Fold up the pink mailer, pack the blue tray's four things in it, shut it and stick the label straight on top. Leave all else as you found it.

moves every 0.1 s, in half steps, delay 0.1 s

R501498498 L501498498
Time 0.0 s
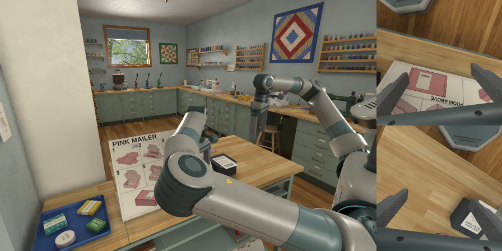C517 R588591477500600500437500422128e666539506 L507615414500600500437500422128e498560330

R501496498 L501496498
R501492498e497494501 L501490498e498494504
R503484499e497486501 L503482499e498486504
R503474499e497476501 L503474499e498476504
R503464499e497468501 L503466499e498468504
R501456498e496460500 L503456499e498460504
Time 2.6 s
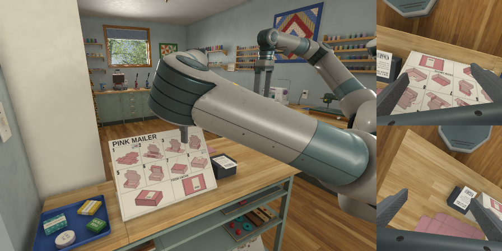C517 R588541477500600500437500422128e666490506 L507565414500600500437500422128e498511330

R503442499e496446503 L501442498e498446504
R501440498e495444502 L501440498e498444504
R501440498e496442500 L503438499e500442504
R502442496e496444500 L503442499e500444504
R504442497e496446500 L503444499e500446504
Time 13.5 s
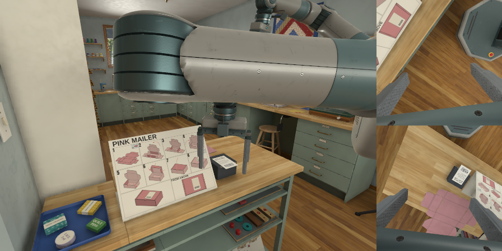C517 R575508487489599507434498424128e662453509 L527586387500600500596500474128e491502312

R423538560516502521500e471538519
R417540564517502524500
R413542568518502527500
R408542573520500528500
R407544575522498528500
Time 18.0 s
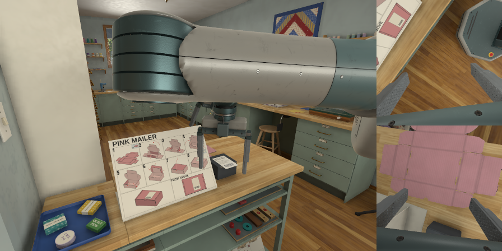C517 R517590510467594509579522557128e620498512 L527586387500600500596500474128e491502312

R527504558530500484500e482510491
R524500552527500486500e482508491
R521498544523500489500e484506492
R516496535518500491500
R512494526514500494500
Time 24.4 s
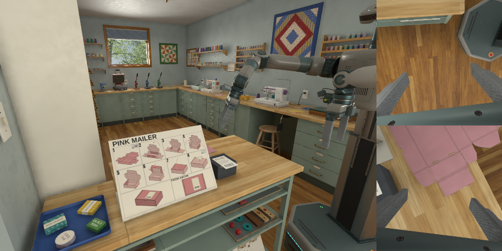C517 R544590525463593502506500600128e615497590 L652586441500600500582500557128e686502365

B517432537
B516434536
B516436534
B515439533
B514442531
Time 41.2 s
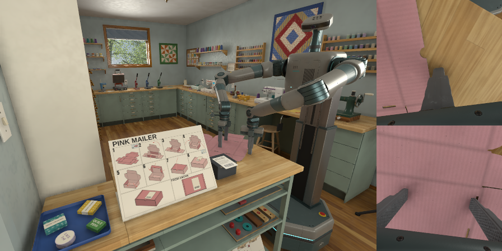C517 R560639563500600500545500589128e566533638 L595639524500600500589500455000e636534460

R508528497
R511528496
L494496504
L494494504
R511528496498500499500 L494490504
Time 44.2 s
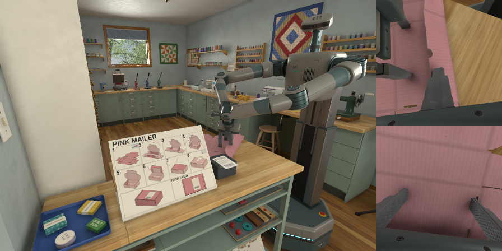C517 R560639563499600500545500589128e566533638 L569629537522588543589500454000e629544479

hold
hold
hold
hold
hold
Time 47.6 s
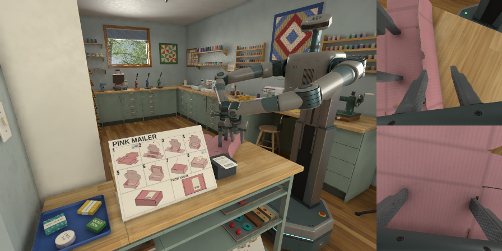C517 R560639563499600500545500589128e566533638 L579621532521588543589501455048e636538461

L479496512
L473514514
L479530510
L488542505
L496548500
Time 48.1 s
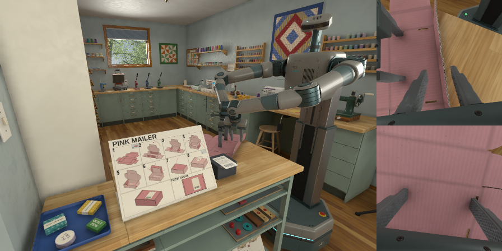C517 R560639563499600500545500589128e566533638 L576621533522588543589500455048e634539466

L498546499
L499532497
hold
hold
hold
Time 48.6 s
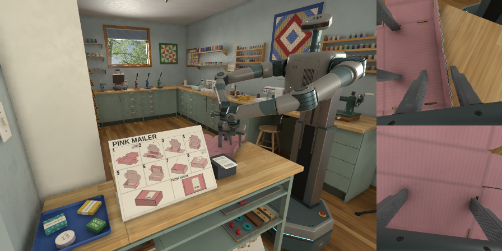C517 R560639563499600500545500589128e566533638 L576628534522588543589500455048e634543468

hold
hold
hold
L499500497
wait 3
L488492507
L473482514
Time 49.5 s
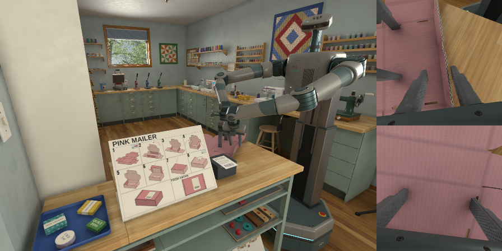C517 R560639563499600500545500589128e566533638 L575628534521588543589500455048e633543469

L456480521
L447486525
L444498528
L446510529
L455518523
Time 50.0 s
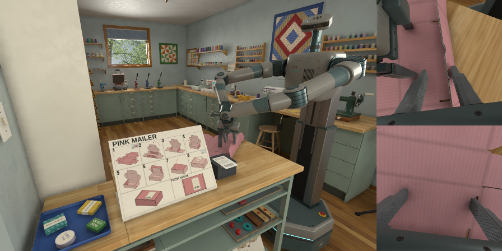C517 R560639563499600500545500589128e566533638 L565627539522588543589500454048e627543482

L467520517
L479516510
hold
hold
hold
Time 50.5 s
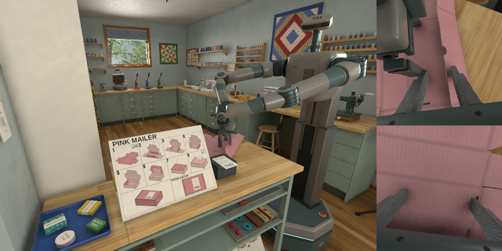C517 R560639563500600500545500589128e566533638 L562628540522587543589500454047e625544490

hold
hold
hold
hold
hold
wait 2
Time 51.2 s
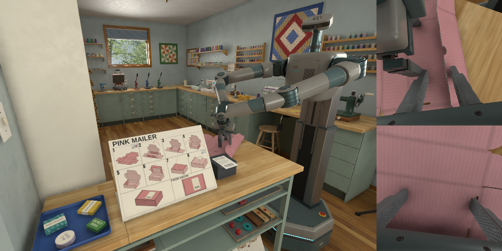C517 R560639563500600500545500589128e566533638 L562628540522587543589500454047e625544491

hold
hold
hold
hold
hold
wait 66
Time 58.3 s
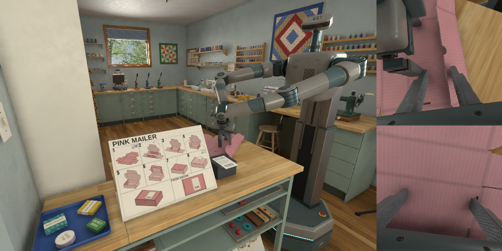C517 R560639563500600500545500589128e566533638 L561628540522588543589500454047e624544491

hold
hold
hold
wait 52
L503502499
L514496494
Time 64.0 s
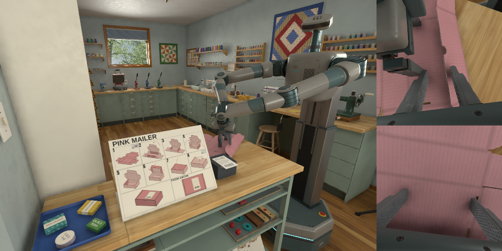C517 R560639563500600500545500589128e566533638 L561628540522588543589500454046e625544490

L532490485
L550488476
L562494466
L563504467
L554510471
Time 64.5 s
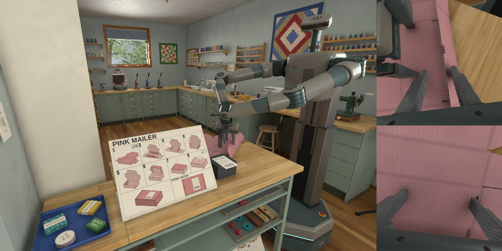C517 R560639563499600500545500589128e566533638 L569627537521588542589500455048e630543474

L541510480
L525508486
hold
hold
hold
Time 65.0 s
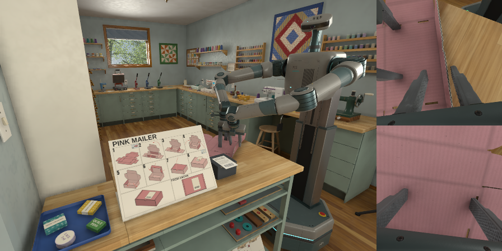C517 R560639563499600500545500589128e566533638 L575629534521588543589501455048e634544468

hold
R511528496498500499460 L501500498500500500460
R511528496498500499460 L501500498500500500460
R511530496498500499460 L501500498500500500460
R510530503498500499460
R508530502498500499461
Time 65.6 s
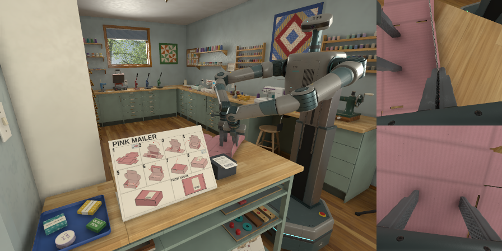C517 R561639563500600500545500589071e566533638 L576629533522588543589500454003e634544469

R506530501 L497500501
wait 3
R504528500500500500507
R504520502
R504506502
R501488503
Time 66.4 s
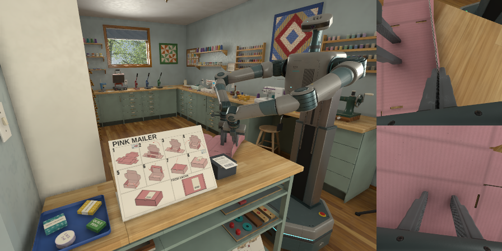C517 R561639563500600500545500589047e566533638 L576629533522588542589500454003e633544469

R500472504
R498454504
R498440504
R496446518496502503500e499466529 L507500499
R490460544494504508500 L510500503502496501500
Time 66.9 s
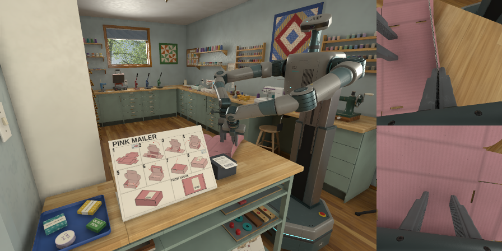C517 R560631564499600499546501589044e565528642 L575629534521588543589500455003e634543468

R481474575486506515500 L519500507500490500500
R475480606478508522500 L529500514500484500500
R464480618470506530500 L541500520500476500500
R453478622466502532500e575492682 L548500524500468500500e527496453
R432484607462496537500e583494666 L552500526501462498500
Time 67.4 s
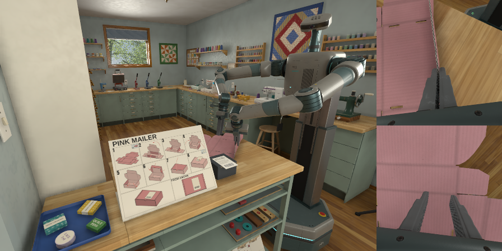C517 R553627583484597484547522585044e574525671 L580629537515588545594501466003e638543461

R407492586456492543500 L551500527501456498500
R387504553453484546500 L548500530503454499500
R376514521452478548500 L545500531503450499500
R379518487456470543500e516534512 L540500531504450497500
R392516460464464533500e482524469 L534500530504450497500
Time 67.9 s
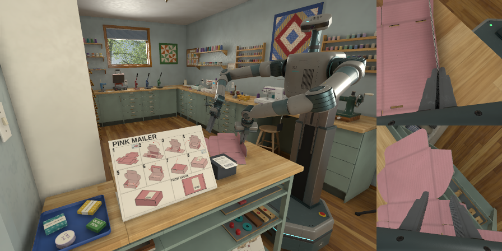C517 R531628593461579452527559576044e587529691 L589629542500588547600501498003e644540452

R416510441476462522500 L529500528504454497500
R437504433485464513500 L523500527503458499500
R453496432492466507500 L518500522503464499500
R463494439498470504500 L514500520504468500500
R470490447501472503500 L514500518504472500500
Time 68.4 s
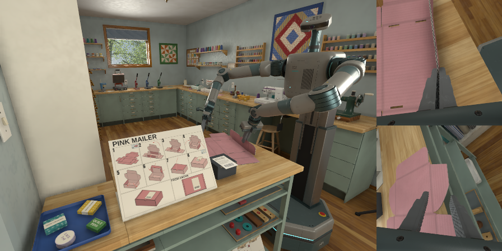C517 R519630580470569434502570572044e574522673 L592629547486588545596501527003e645539450

R479492461502480501500e454456399 L510500516504478500500
R487492471502486501500 L507500512503484499500e501510503
R495496484502492501500 Le501508503
hold
hold
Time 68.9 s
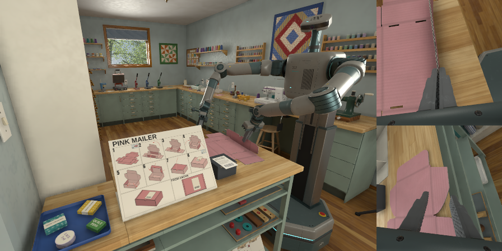C517 R515629575476569432494569572044e569516660 L593628550482588544593501537003e646541450

hold
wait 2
L503502499
R503500499
R495506493502496492500e491506469 L504498497505500503500
R488516488503494484500e485512448 L504496496512500504500
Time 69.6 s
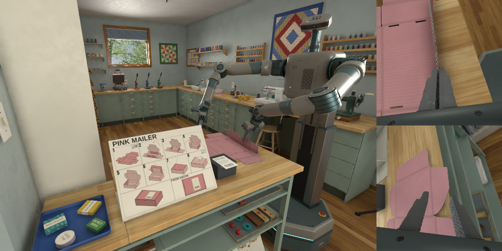C517 R515629575477569432494569572044e568516659 L593628550482588544593501537003e646541450

R487522485504494478500e483518436 L505494494515500505500
R492522485504496478500e485520439 L504492493515500505500
R497516483504500482500e491518455
R503510481e493514465
R508502475500500496500e494506471
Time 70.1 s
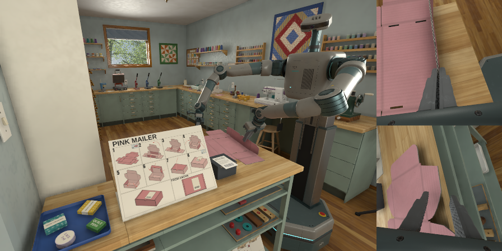C517 R513633571488573433501567574044e566519650 L594627549480584550593500537003e650543446

R511498465e495506473 L502500501504500502500
R513494460492498503500e497516483
R516494459487500505500
R519492462479498505500
R521490466476498508500 L504502502500500500500
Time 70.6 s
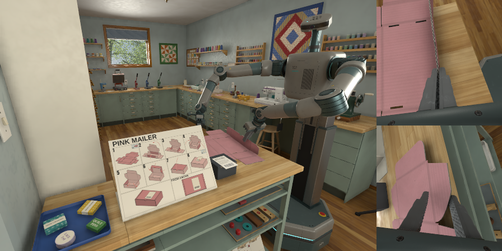C517 R515633564488569429500572570044e566522649 L594627549479584550593501537003e650543446

R521486470473498509500 L503504504496500498500
R520484472472498511500 L502506505495502497500
R516486481 L502506505493502496500
R511492487488500505500 L502506505
R505494494 L503504504496504498500
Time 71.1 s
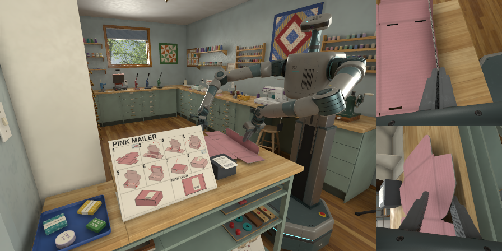C517 R518631559485557419495581558044e569531657 L593628549480586546592501539003e648542448

R504496496497500501500
hold
R503496499
hold
hold
L487512496501504498540
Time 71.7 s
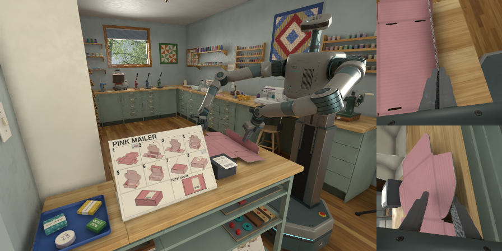C517 R519631559485556419495582557044e570532657 L593628549481587546592500538003e647542449

L470524489501506494540
L452540483502508492540
L449546482502506492540e480516532
R503498499 L459544484501504494540e482520531
R505496498499500502500 L472536489501502498540e488520525
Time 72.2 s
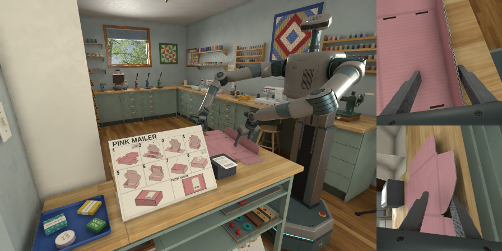C517 R518631559485556419495582557044e570532657 L585636547487587547594495535087e644544454

R511490492495496506500 L486524493500500500540
R519484485488494512500 L494516495500500500513
R527476482482486522500 L498516495
R538470481480478532500e522538533
R550462480476468544500e517530524
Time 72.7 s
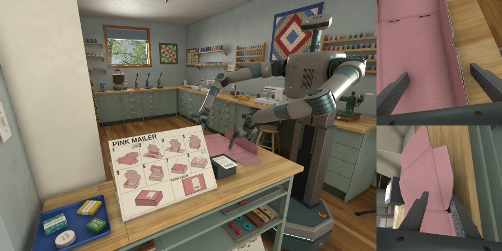C517 R521629558485549414482584551045e572536662 L583637546485587547594497535127e644544454

R559456484475456555500e514524518
R575458488476440562500e504518500
R585466491478428563500e494510477
R582480491484432555500
R577492493490440547500
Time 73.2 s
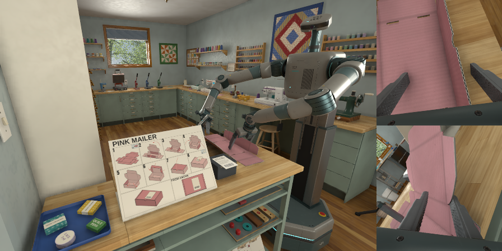C517 R530621559501533406435572524046e573538664 L583637545485587546593498536127e644544454

R579504494496446545500e487498467
R584514497499446547500e486492469
R587524500501448552500e491492478
R588534503503452557500e493492488
R585544504503460562500e498496499
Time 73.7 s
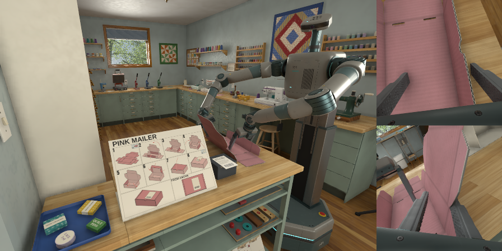C517 R542621560518535408409541498045e572535663 L583637545484587546593498536127e644544454

R572544509502466563500e501496507
R562540510499474562500e507502517
R544530510494480557500e512510521
R533524510495486547500e511512519
R524518505497490534500e509512513
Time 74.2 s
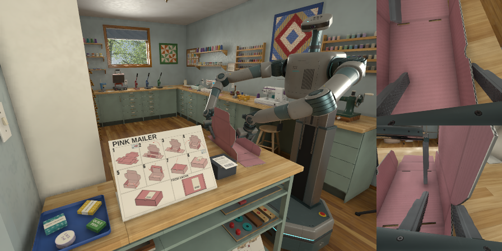C517 R552628562517541410402500482045e574535667 L583637545485587546593498536127e644544454

Re505508507
R513508502
hold
R508504502500498500500
hold
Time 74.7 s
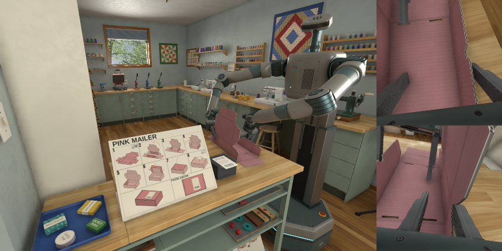C517 R554629562515542410402491480045e575536669 L583637545485587546593498536127e644544454

hold
hold
R498502481503494495460
R490500466504488488460
R485498462504482487463
R486500469504480487500
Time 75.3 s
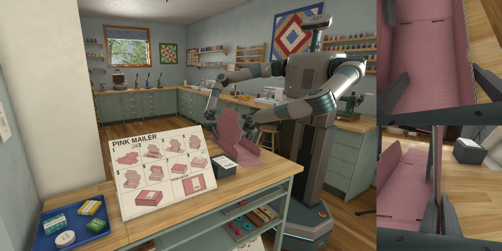C517 R551628561521542412403495475003e572535662 L583637545484588546593498536127e643544454

R491500473504486491500
L511510505
L514498503503504495500
L518480500503506495500
R507500490500498500500 L524452492502506496500
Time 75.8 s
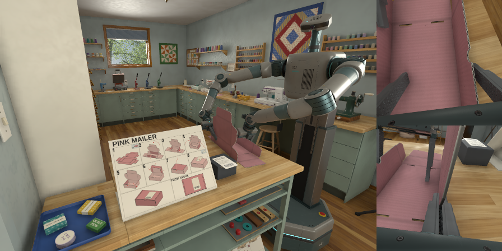C517 R549628558529542414405500468003e570535655 L583637545485588546594497535128e644544454

L522422482500506500500
L525406477498504504500
L525404477498504504500
L522418478498504504500
R503500499 L517434484
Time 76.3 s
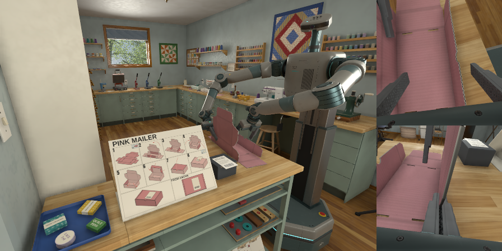C517 R550628557529542414405500468002e570535655 L587620541485588546595499533128e647533446

L514460489499502502500
R503500499 L509478495
hold
hold
hold
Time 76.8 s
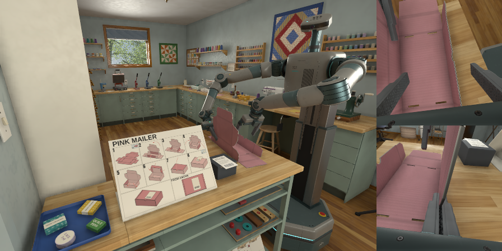C517 R550628557529542414405500468002e570535655 L589615539485588545595500532128e648530444

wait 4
L504498500
hold
hold
hold
R503500504 L511498501501492498460e497492501
R502500510499498502500 L519498503498480495460e502494496
R502500519499494502500 L537500502497462487460e505498494
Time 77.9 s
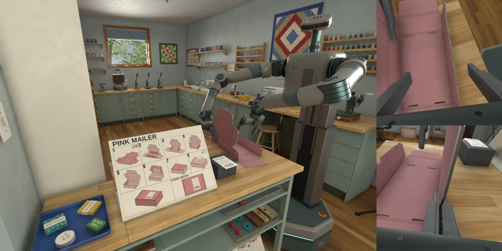C517 R550628557529542414405500468002e570535655 L590615540484588545594499535088e648529444

R501500525500492500500 L553502501495446482460e507506495
R501500525500492500500 L567502495496432476460e514514489
R501500521502492501500 L575502483495426473460e518516486
L577502471495424473463e525518481
L578502460494424471500e527514477
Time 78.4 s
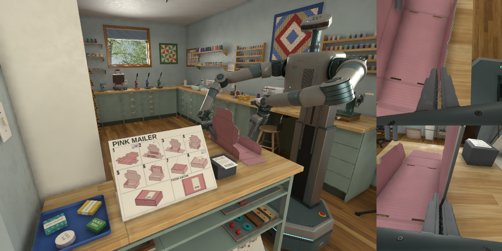C517 R550628562534542416407501463002e569535654 L602616538480592534569488572000e651532441

L578502454494424471500
R502500501499500502500 L577504453497426470500
L569512456501426471500
L555524460508426470500
L538538468518428473500e559548471
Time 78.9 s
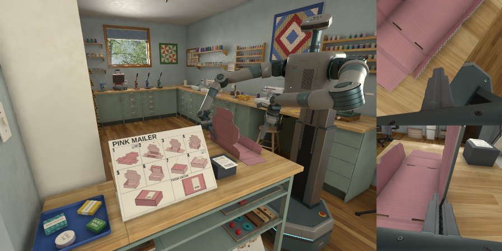C517 R550628562534542416407500463002e569535654 L616618529485596525520479596000e659537436

L522548473523430476500e566554470
L511554478528434480500e569556474
L503552484527442482500
L502542487522454486500
L502530492516468490500
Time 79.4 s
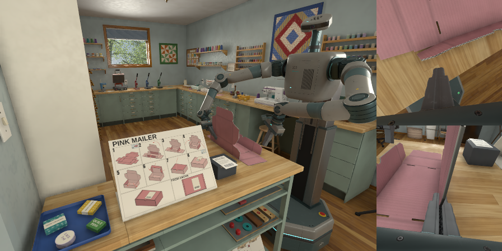C517 R550628562534542416407500463002e569535655 L619628525486593535474463589000e672547431

L501516494509480495500
L501506498
hold
hold
hold
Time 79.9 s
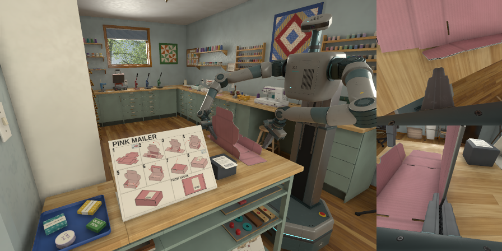C517 R550628562534542416407500463002e569535654 L619630525485592537466460585000e675550431

hold
L496518504498502499500
L486534506496502498500
L471538495500502500500
L457526479506500501500
L444508468512500504500e503490495
L435496465513500506500e501486494
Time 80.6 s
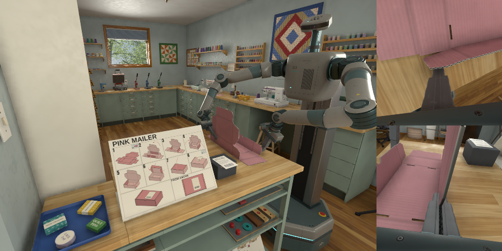C517 R550628562534542416407500463002e569535654 L613635523486591538466459585000e674552432

L426488479513500506500e487488503
L422486495513500506500e475496514
L422484517513500506500e463504524
L427486535514500507500e461512530
L439490555516500508500
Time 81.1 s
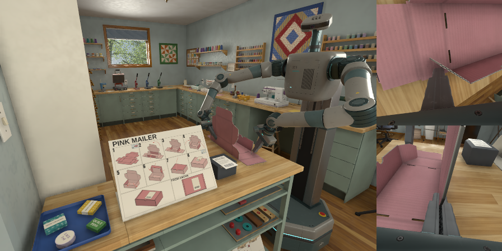C517 R549628562533542415407500464003e570535655 L599633521483587546468451581000e669551435

L454494566518498509500
L473496574518498509500
L490500566516498508500
L498500548
L503500526507500504500
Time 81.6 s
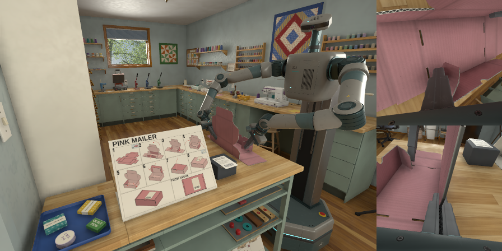C517 R549628562534542416407500463002e569535654 L591633534478580556471440575000e665557440

hold
hold
hold
L502498501
L490494497493500505500
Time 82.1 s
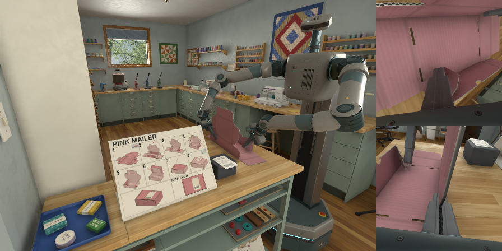C517 R549628562534542416407500463002e569535654 L591633536477579557471438573000e666558440

L475488492485498513500
L456480485475498519500
L447474472469498523500e467468508
L457476439473498514500e481458493
L474484404479498501500e498450477
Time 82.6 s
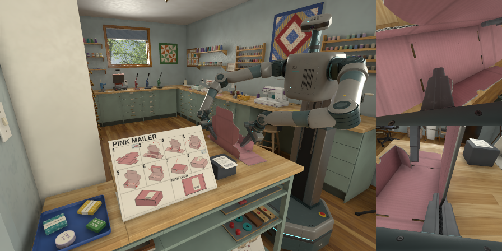C517 R549628562534542416407500463002e569535654 L583630532469584545477448582000e661553441

L492492380488498488500
L501496371496498480500
L506496371503500477500
L503496377509500478500
L480496396511500483500
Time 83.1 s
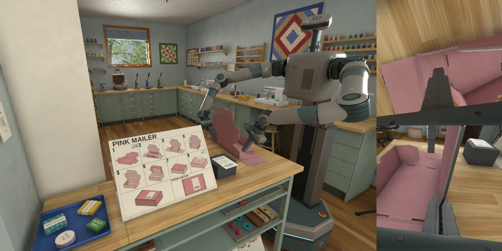C517 R549628562534542416407500463002e569535654 L582629507478588542470453583000e666545434

L451496422511500492500
L425498448512500499500
L416500472513500502500
L421502515515500505500
L439502552518500509500
